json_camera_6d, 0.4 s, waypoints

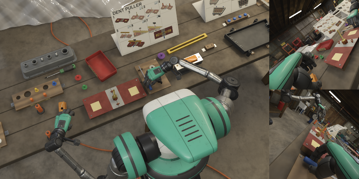R 89 -27 1685, -30 56 78, -86 19 -47, 11, tips 15 33 124, 24 59 125, 6 59 125, -10 40 65, -21 39 58. L -334 161 1473, 6 5 100, -11 99 -4, 42, tips 15 -18 124, 21 -75 125, 4 -75 125, -12 -76 122, -27 -78 109. Base. Camera 1519, 0 -45 -89
{"right": {"position": [0.089, -0.027, 1.685], "rotation": [0.409, 0.809, -0.422, -0.863, 0.194, -0.466], "gripper": 0.011, "thumb": [0.015, 0.033, 0.124], "index": [0.024, 0.059, 0.125], "middle": [0.006, 0.059, 0.125], "ring": [-0.010, 0.040, 0.065], "little": [-0.021, 0.039, 0.058]}, "left": {"position": [-0.334, 0.161, 1.473], "rotation": [0.993, 0.104, -0.060, -0.106, 0.993, -0.045], "gripper": 0.042, "thumb": [0.015, -0.018, 0.124], "index": [0.021, -0.075, 0.125], "middle": [0.004, -0.075, 0.125], "ring": [-0.012, -0.076, 0.122], "little": [-0.027, -0.078, 0.109]}, "base": [0.000, 0.000, 0.000]}

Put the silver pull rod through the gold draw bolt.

{"right": {"position": [0.089, -0.031, 1.677], "rotation": [0.409, 0.809, -0.422, -0.863, 0.194, -0.466], "gripper": 0.000, "thumb": [0.018, 0.061, 0.112], "index": [0.022, 0.046, 0.120], "middle": [0.005, 0.044, 0.118], "ring": [-0.010, 0.040, 0.061], "little": [-0.020, 0.039, 0.054]}, "left": {"position": [-0.334, 0.161, 1.473], "rotation": [0.993, 0.104, -0.060, -0.106, 0.993, -0.045], "gripper": 0.042, "thumb": [0.015, -0.018, 0.124], "index": [0.021, -0.075, 0.125], "middle": [0.004, -0.075, 0.125], "ring": [-0.012, -0.076, 0.122], "little": [-0.027, -0.078, 0.109]}, "base": [0.000, 0.000, 0.000]}
